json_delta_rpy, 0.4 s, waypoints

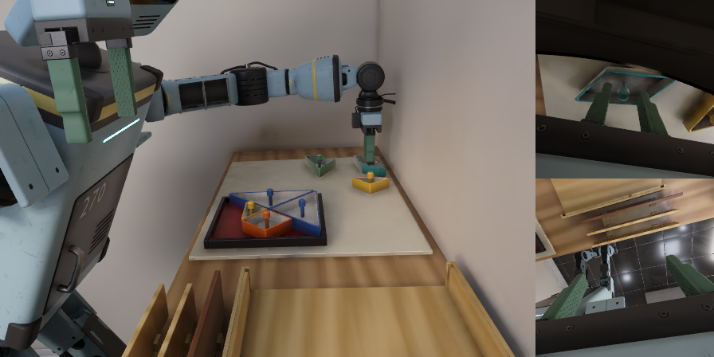R 281 -329 1231, 0 0 -100, 0 -100 0, 110. L 644 447 952, -1 1 -100, -1 -100 -1, 36. Base. Camera 485 -786 1315, -9 94 -32, 100 7 -6

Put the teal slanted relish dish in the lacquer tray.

{"right": {"position": {"x": -0.1, "y": -0.1, "z": 0.0}}, "left": {"position": {"x": -0.2, "y": 0.1, "z": -1.8}, "grip": 0.07}, "base": {"forward": -0.1, "left": 0.2, "turn_left": 0.0}}
